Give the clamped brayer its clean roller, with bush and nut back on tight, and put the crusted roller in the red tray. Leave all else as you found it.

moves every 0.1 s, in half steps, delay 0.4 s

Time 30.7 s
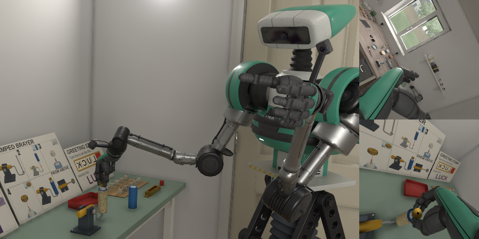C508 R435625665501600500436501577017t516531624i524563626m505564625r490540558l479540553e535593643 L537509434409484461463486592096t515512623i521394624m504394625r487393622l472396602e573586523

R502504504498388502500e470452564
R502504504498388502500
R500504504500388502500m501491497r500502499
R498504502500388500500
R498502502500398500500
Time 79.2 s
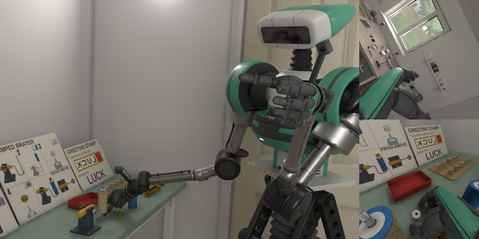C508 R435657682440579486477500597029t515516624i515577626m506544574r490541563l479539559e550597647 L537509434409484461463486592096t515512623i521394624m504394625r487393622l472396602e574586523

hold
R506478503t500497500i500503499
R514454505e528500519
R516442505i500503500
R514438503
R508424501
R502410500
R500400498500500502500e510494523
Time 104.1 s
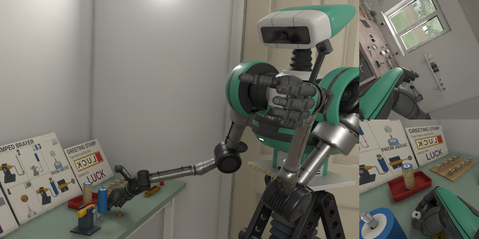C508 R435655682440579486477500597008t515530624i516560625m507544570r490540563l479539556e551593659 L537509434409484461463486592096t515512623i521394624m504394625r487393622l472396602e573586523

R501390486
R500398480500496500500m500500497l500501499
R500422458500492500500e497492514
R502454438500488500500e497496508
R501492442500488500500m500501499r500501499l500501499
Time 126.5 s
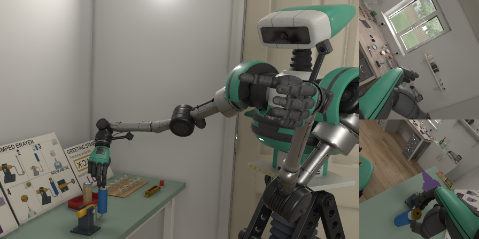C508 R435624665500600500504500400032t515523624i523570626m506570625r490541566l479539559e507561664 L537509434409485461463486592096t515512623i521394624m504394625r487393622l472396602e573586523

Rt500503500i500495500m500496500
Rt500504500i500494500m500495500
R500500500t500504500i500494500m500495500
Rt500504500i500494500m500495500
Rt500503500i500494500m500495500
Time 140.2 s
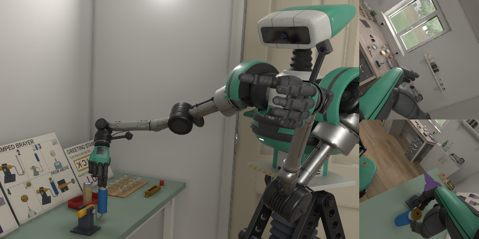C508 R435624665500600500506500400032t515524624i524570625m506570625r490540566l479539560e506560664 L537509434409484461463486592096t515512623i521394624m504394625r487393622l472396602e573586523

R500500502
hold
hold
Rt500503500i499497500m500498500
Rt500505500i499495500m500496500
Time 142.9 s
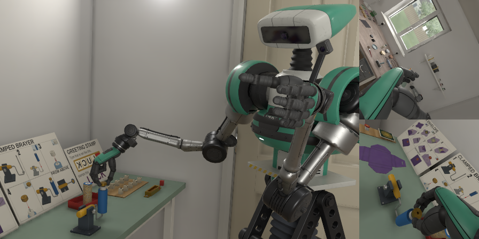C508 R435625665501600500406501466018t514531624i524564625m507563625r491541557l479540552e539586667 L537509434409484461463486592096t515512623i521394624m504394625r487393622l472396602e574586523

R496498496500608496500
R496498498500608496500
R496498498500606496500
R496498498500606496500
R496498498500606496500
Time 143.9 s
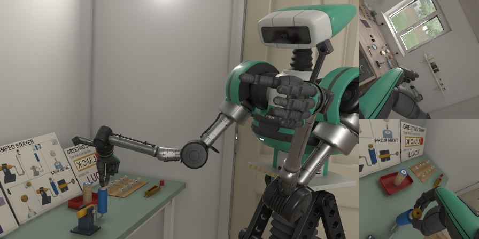C508 R435625665499600499519501598018t514531624i524563625m507562624r490543556l478542550e518585629 L537509434409484461463486592096t515512623i521394624m504394625r487393622l472396602e574586523

hold
hold
R498496500500496500500t505515496
R498496500500490500500t502507498i499496499m500498499
R498496500500478500500t499500500i500500499m500501500
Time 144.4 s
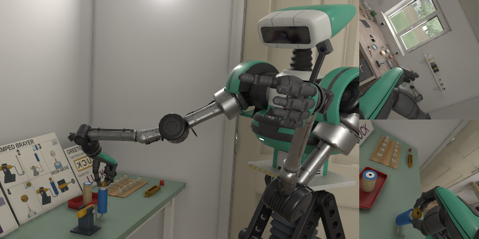C508 R436625665500600500573500568018t514531624i524563625m507563625r490543556l478542550e499564630 L537509434409484461463486592096t515512623i521394624m504394625r487393622l472396602e574586523

R498498502500460500500t499499500i500501500
R498498502500432502500t499498500i500502500m500502500
R500498498500406502500t500498500m500502500e586594502
R504498498502392500500t500497500i500504500m500503500
R504500498502388502500t501495500i500505500m500504500r500498504l500499503
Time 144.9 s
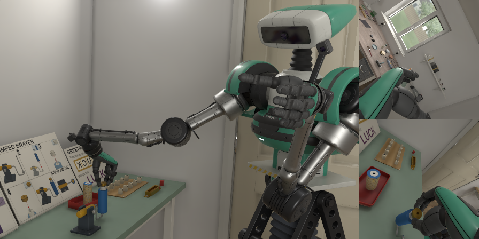C508 R435625665500600500565500576020t514529624i524564625m506564625r490543556l478542550e501567629 L537509434409484461463486592096t515512623i521394624m504394625r487393622l472396602e574586523

R502500500500388502500i500504500r500499504
R502500500500388502500m500502500r500498507l501498506
R502498502502388504500l500499503e575526575
R500498502500388504500r500500504
R500500502500388502500r500500502l500500502
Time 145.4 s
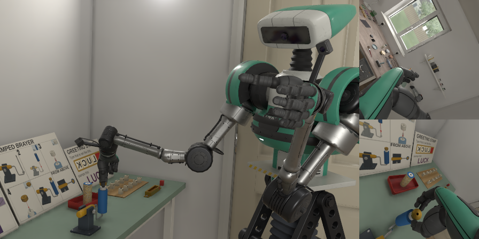C508 R435624665500600500478500598030t514524624i524569625m507569625r490542558l478541552e523588632 L537509434409484461463486592096t515512623i521394624m504394625r487393622l472396602e573586523

R500500504500388504500r500500502
R500498504498388504500
R500498504498388502500r500500502l500500502e483456577
R498498504498388502500
R496498502498388502500l501500501
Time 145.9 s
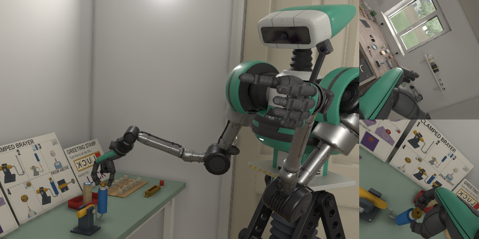C508 R436625665501600501408501538033t515523624i524570625m507570625r490541564l478540556e541593651 L537509434409484461463486592096t515512623i521394624m504394625r487393622l472396602e574586523

R496498502498388502500l501500501
R496498502498388502500
R498496502498404502500
R498494502498422500500
R498496502500432500500
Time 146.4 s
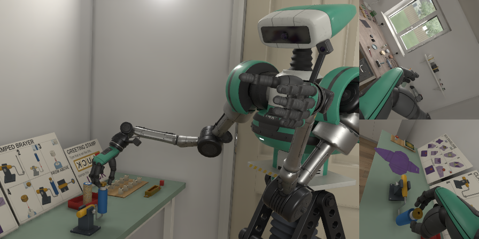C508 R436625664501600502429502430033t515523624i524570625m507570625r490541566l479540559e535581670 L537509434409484461463486592096t515512623i521394624m504394625r487393622l472396602e574586523

R500494504500450500500
R502496502500476500500
hold
hold
R500498500
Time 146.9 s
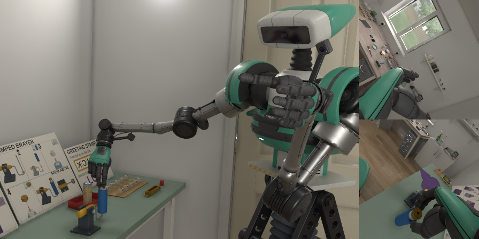C508 R435625665500600500500500400033t515523624i524570625m507570625r490541566l479539560e510564666 L537509434409484461463486592096t515512623i521394624m504394625r487393622l472396602e574586523

Rt500505500i500495500m500496500
hold
Rt500505500i500495500m500496500
Rt500505500i500494500m500496500
Rt500504500i500495500m500496500
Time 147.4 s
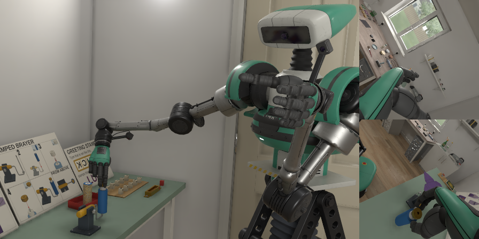C508 R435624666500600500506500400033t515523624i524570625m507570625r490541566l479539560e506560664 L537509434409484461463486592096t515512623i521394624m504394625r487393622l472396602e574586523

Rt500504500i500499500m500496500
Rt500501499i499497499m499500500
Rt501507498i499494498m500498499r500500499l500500499
Rt501513496i499491498m500495498r500500497l500500497
Rt501515495i499490497m500493497
R500500500500514500500r500500497
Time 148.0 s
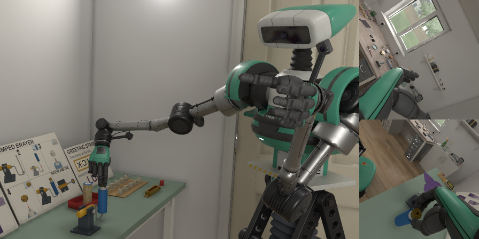C508 R435624665500600500505500400020t515529625i524564626m507564625r490541566l479539560e506560664 L537509434409484461463486592096t515512623i521394624m504394625r487393622l472396602e574586523

R500502500500542500500t502515496i498490497r500500497l501501498e554554525
R502500500500560500500l501501498
R502500500498574500500t503517495m500494498r500500497l501501498
R502502500498590498500i498490497r500500497l500500498e593570515
R502500500498604498500l500500498
R502500498498608500500r500501497l500500498
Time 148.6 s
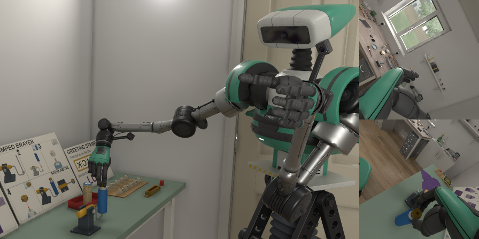C508 R435625665500600500492500400017t514530624i525562625m506562624r490541563l479540556e511565666 L537509434409484461463486592096t515512623i521394624m504394625r487393622l472396602e574586523

R502500498498608500500e573554471
R500502498498608500500t504516495l500501498
R500500496500608498500r499501498
R500500496500608498500
R498500496500608498500
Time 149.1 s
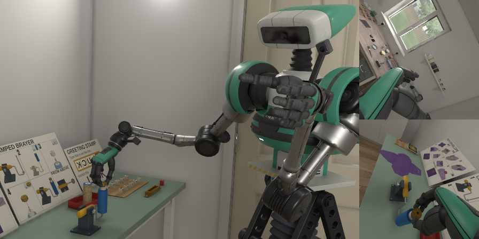C508 R435625665501600500420501440017t514531624i524563626m506562625r490541559l479541553e535582669 L537509434409484461463486592096t515512623i521394624m504394625r487393622l472396602e573586523

R498500496500606498500
R498498496500606498500
R498498496500608496500
R496498496502608496500
R496498498502608496500
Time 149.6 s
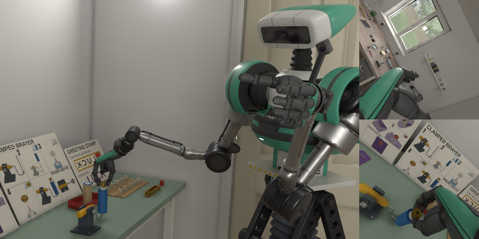C508 R435625665500600499407501537017t515531624i524563626m507562625r490542556l478542551e541593653 L537509434409484461463486592096t515512623i521394624m504394625r487393622l472396602e574586523

R496498498500608496500
R496498498500608498500
R496498498500602498500t505517495r500501500
R494498499500590498500
R494498501498582498500
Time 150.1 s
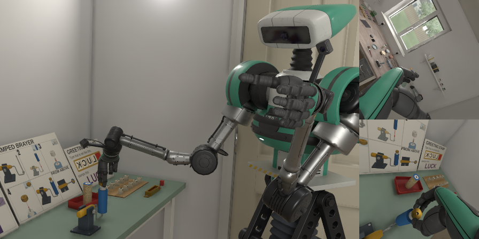C508 R436625665499600499482500598017t514530624i524562626m507562624r490542556l478542551e525589632 L537509434409484461463486592096t515512623i521394624m504394625r487393622l472396602e574586523

R496496500498560498500
R496496500498528500500
hold
R496496500500500500500
hold
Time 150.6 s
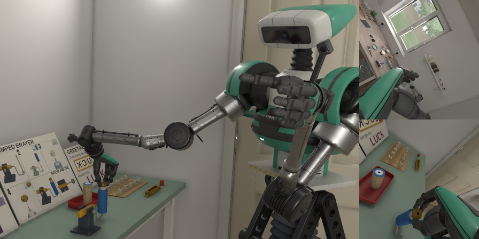C508 R436625665500600500566500575017t514530624i524562626m506562625r490543556l478542551e502567629 L537509434409484461463486592096t515512623i521394624m504394625r487393622l472396602e574586523

hold
hold
R496498500500496502500t503509498i499495499m500497499
R496498500500490502500t501500500i500499500m500499500
R496496500500478500500t500499500i500501500m500501500
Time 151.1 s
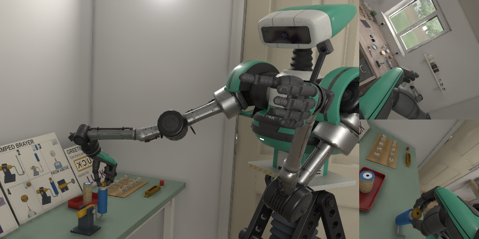C508 R436625665500600500575500566017t514530624i524562626m506562625r490543556l478542551e498561631 L537509434409484461463486592096t515512623i521394624m504394625r487393622l472396602e574586523

R496498500500462500500t500498500i500501500m500502500
R498500500500434500500t500498500i500502500m500502500
R500500498500410502500t500497500i500503500m500502500
R502498496502394502500t500495500i500506500m500505500r500499502l500500502
R504498498502388502500t501496500i499505499r500498506l500499503
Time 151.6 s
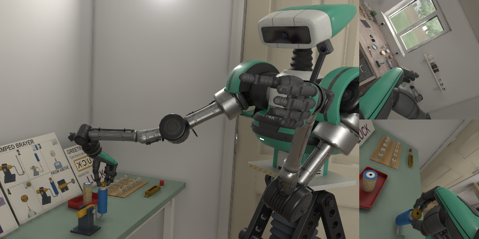C508 R436625665500600500570500572020t514529624i524564626m506563625r490543556l478542551e500565630 L537509434409484461463486592096t515512623i521394624m504394625r487393622l472396602e574586523

R504500500502386502500r500499505l501498506e596564551
R502500502502386502500r500499503l501498505
R500500502500386502500r500500502l500500503
R500500502500388502500r500500502l500500502
R500498502500388504500r500500502l500500502
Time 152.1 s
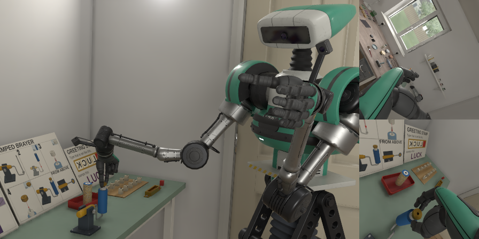C508 R435624665500600500494500600031t514524624i524569626m506569625r490542558l478541553e521587629 L537509434409484461463486592096t515512623i521394624m504394625r487393622l472396602e574586523

R500498502498386504500r500500502
R500498502498386504500r500500502
R500500504498388504500
R498500504498388502500r500499501
R496500502498388502500r500499501e439446547
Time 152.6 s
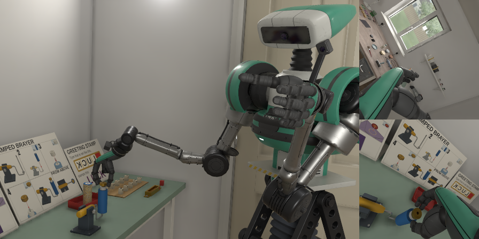C508 R435625665501600501409501542033t515523624i523570625m506570625r490541563l478540558e540594649 L537509434409484461463486592096t515512623i521394624m504394625r487393622l472396602e574586523

R496498502498386502500
R498498500498386502500
R498496502498402502500
R498496504500420500500
R498496502500428500500
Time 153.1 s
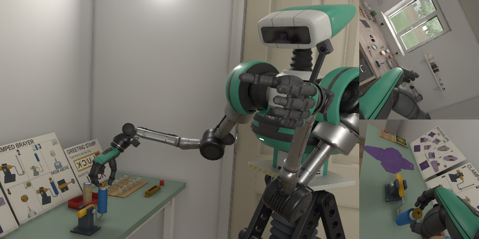C508 R435625664501600501420501440033t515523624i523570625m506570625r490540566l478539559e535582669 L537509435409484461463486592096t515512623i521394624m504394625r487393622l472396602e574586523

R500494502500446500500
R502494502500474500500
hold
hold
hold
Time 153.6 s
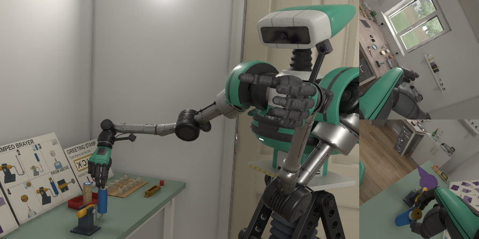C508 R435625665500600500495500400033t515523624i523570625m506570625r490540566l478539559e510564666 L537509434409484461463486592096t515512623i521394624m504394625r487393622l472396602e573586523

hold
Rt500502500i500498500m500497500
Rt500505500i500496500m500495500
Rm500495500
Rt500504500i500496500m500495500
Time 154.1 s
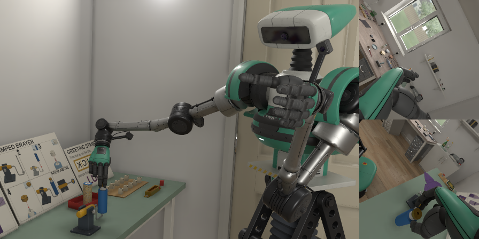C508 R436625666500600500506500400033t515523624i523570625m506570625r490540566l478539559e506560663 L537509434409484461463486592096t515512623i521394624m504394625r487393622l472396602e573586523

Rt500504500i500496500m500495500
Rt500504500i500496500m500495500
Rt500501500i500496500m500499499
Rt500504499i500499500m500497499
R500500500t501510497i499497498m500495497r500500498l501500498
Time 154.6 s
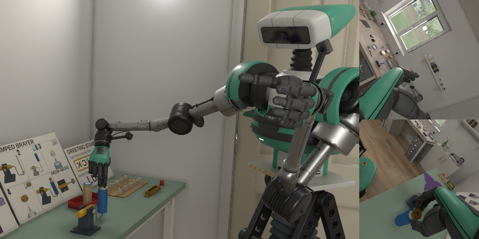C508 R435625665500600500506500400023t515528624i523566625m506565625r490540566l478539559e506560663 L537509434409484461463486592096t515512623i521394624m504394625r487393622l472396602e573586523

Rt501515495i499494498m500493497r500500497
R500500500500504500500l501500497
R500500498500528500500t501514496i499493498m499492497r500500497
R502500498500554500500r500500497l500500498
R502500500498566500500t502516495i499493498l500500498
R502500500498582500500r500500497l500500498
R502500500498598500500l500501498e597568513
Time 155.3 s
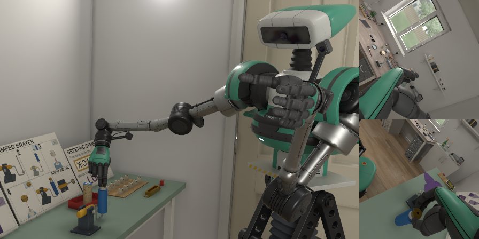C508 R435625665500600500504500400018t515531624i524564625m507563625r490540563l479540557e506560664 L537509434409484461463486592096t515512623i521394624m504394625r487393622l472396602e573586523

R502500500498606500500r500501497l500501498
R502500498498608500500
R502500498498608500500r500501498l500501498e563550468
R500500498498608498500
R500500496498606498500
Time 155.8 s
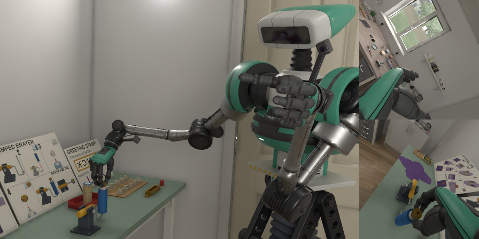C508 R435625665500600501442501419017t515530624i524563625m506562625r490540559l479540554e528577671 L537509435409484461463486592096t515512623i521394624m504394625r487393622l472396602e574586523

R500500496500606498500i499492498r500501499
R498500496500608498500
R498498496502608498500
R498498496502606496500r499502499
R496498498500606496500
